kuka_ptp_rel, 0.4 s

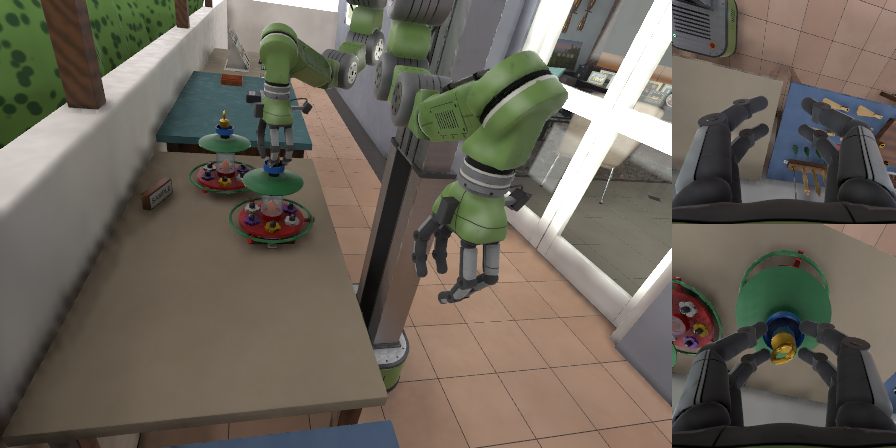R joints -51 -14 74 50 124 143 66, 346 133 230, 0 0 -100, -32 95 0, 35, tips 18 -25 146, 18 25 146, -18 25 147, -18 -25 147. L joints 83 -3 80 36 60 -147 -102, 134 655 284, 0 0 -100, -21 98 0, 36, tips 18 26 147, 18 -26 147, -18 -26 147, -18 26 147. Torso joints 838. Base. Camera 404 1004 611, -23 -81 -54, -97 19 13

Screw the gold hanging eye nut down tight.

R: PTP_REL {A1 0.81, A2 2.95, A3 -1.62, A4 -1.61, A5 0.51, A6 -0.66, A7 -0.65}
R: GRIP(35.3)
L: PTP_REL {A1 0.05, A2 -0.11, A3 0.11, A4 0.04, A5 0.06, A6 -0.05, A7 0.00}
